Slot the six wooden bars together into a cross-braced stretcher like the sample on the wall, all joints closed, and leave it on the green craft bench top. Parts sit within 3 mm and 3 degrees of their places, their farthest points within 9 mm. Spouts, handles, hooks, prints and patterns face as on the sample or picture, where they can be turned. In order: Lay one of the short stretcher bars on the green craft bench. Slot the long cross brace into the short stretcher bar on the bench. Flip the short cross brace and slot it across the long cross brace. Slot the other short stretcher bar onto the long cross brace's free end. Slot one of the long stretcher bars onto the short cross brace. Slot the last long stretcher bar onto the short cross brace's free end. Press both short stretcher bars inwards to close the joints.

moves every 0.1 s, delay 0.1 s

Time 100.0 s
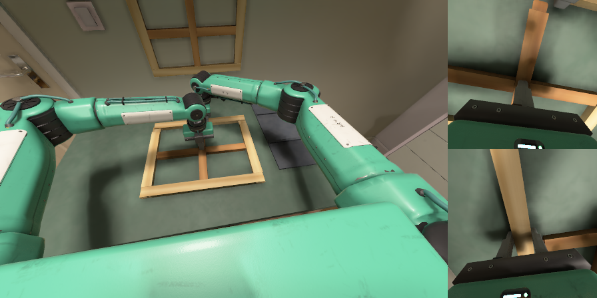C552 R479634396500600501513501401038e557567345 L479630351500600500599500513000e392560318 E491553

R502502494
R502502494
R502502495
R501502494
R502502493
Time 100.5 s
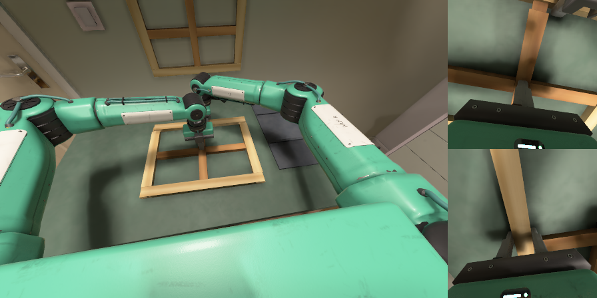C552 R479634393499600501513501401038e559567345 L479630351500600500599499513000e393560318 E491553

R502502493
R502502494
R502502494
R502502494
R502502494
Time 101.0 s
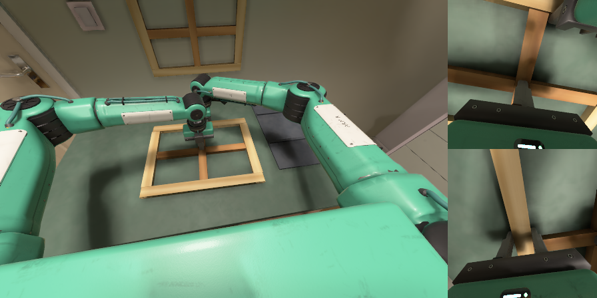C552 R480634390499600501513501401038e561567345 L479630351500600500599500513000e392560318 E491553

hold
hold
R502503494499499500512
hold
hold
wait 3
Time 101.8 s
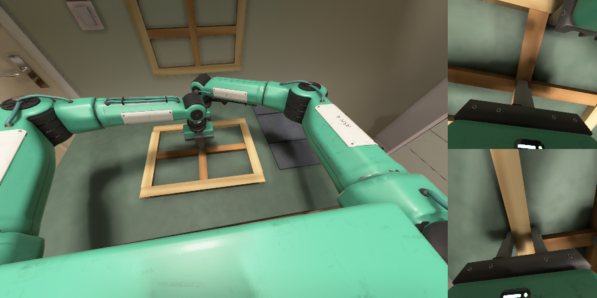C552 R480634389499600500513500401044e562568344 L479630351500600500599500513000e393560318 E491553

R501500500500500500500
hold
R501499500 L499518499
R500490502 L500512499
R500480504500500500497 L500505499
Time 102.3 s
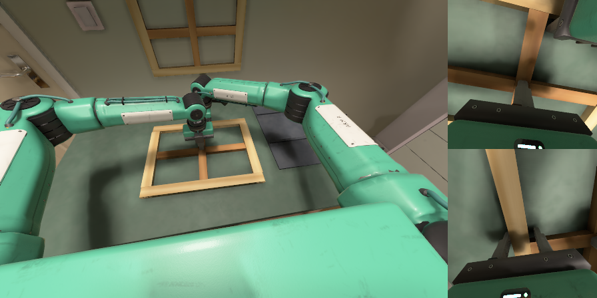C552 R480633389500600500513500401050e562567345 L479630351500600500599500513000e392560318 E491553

R506474503500500500500 L500498499
R516475497500500500492 L499490498
R529484488 L492484497
R539494480500500500493 L483483495
R543500477 L468486493e473491484
